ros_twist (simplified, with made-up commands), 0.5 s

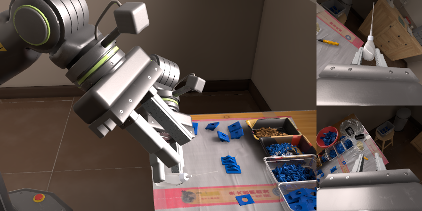R 767 42 1102, 65 28 -70, 31 -95 -8, 31. L 703 110 957, 63 -60 -50, -34 -79 51, 33. Camera 957 -207 1360, -56 63 -54, 75 66 0

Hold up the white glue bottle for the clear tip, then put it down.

right_twist: {linear: {x: 0.006, y: -0.028, z: 0.016}, angular: {x: 0.00, y: 0.00, z: 0.00}}
right_gripper: {position: 0.031}
left_twist: {linear: {x: -0.057, y: 0.143, z: -0.139}, angular: {x: 0.52, y: 0.43, z: -0.03}}
left_gripper: {position: 0.030}
